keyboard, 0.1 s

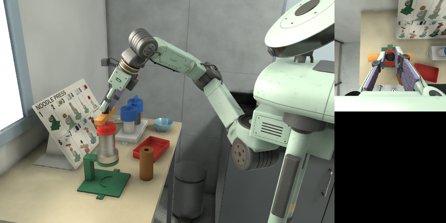R -191 324 839, -51 86 10, 19 0 98, 23. Base. Camera 644, 2 37 93, 100 -4 0

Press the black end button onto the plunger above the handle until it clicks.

> a1 f1 x10
